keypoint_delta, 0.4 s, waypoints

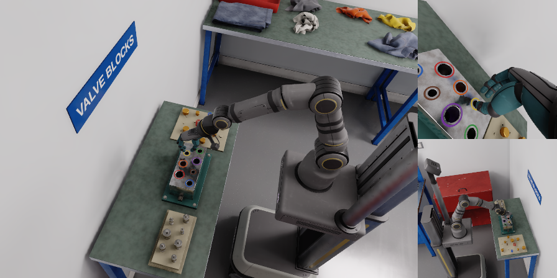R 1 887 645, 0 100 0, -99 0 14, 17, tips 13 26 104, 20 55 105, 6 55 105. Base. Camera 1018, 7 78 62, 100 -9 0

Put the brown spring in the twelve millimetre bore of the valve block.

R546511590494499502506499500t500506498i499497499m500496499 B500500500
